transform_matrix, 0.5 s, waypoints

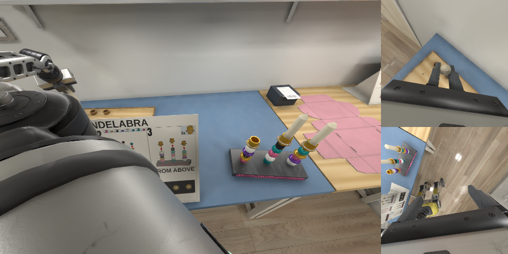R 346 -312 523, 0 0 -100, 0 -100 0, 110. L 101 848 160, 11 56 -82, 98 -20 -1, 20. Base. Head 44 48. Camera 97 55 515, 48 47 -74, 70 -72 0
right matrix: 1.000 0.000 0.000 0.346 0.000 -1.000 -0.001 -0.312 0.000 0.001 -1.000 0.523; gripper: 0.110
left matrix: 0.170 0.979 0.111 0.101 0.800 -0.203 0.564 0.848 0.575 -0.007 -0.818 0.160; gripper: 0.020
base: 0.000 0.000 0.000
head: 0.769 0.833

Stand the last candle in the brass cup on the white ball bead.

right matrix: 1.000 -0.001 0.001 0.346 -0.001 -1.000 0.000 -0.312 0.001 0.000 -1.000 0.523
left matrix: 0.587 0.698 0.409 0.187 0.573 -0.716 0.399 0.713 0.571 0.000 -0.821 0.192; gripper: 0.010
head: 0.767 0.832
